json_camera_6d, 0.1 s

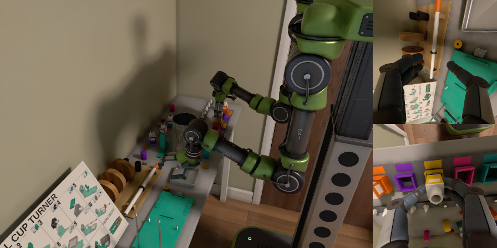R 181 -54 1746, -3 87 50, -32 47 -82, 27, tips 0 -22 145, 12 22 146, -12 22 146. L -73 185 1254, -69 48 55, 66 72 20, 47, tips 0 33 145, 12 -31 147, -12 -31 147. Base. Camera 1751, 2 -85 -53
{"right": {"position": [0.181, -0.054, 1.746], "rotation": [0.947, 0.182, -0.266, -0.321, 0.465, -0.825], "gripper": 0.027, "thumb": [0.000, -0.022, 0.145], "index": [0.012, 0.022, 0.146], "middle": [-0.012, 0.022, 0.146]}, "left": {"position": [-0.073, 0.185, 1.254], "rotation": [0.302, -0.502, 0.810, 0.662, 0.722, 0.201], "gripper": 0.047, "thumb": [0.000, 0.033, 0.145], "index": [0.012, -0.031, 0.147], "middle": [-0.012, -0.031, 0.147]}, "base": [0.000, 0.000, 0.000]}

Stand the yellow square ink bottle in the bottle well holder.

{"right": {"position": [0.181, -0.047, 1.750], "rotation": [0.947, 0.182, -0.265, -0.321, 0.466, -0.825], "gripper": 0.012, "thumb": [0.000, -0.008, 0.140], "index": [0.012, 0.010, 0.143], "middle": [-0.012, 0.010, 0.143]}, "left": {"position": [-0.073, 0.185, 1.254], "rotation": [0.302, -0.502, 0.811, 0.663, 0.722, 0.200], "gripper": 0.047, "thumb": [0.000, 0.033, 0.145], "index": [0.012, -0.032, 0.146], "middle": [-0.012, -0.032, 0.146]}, "base": [0.000, 0.000, 0.000]}
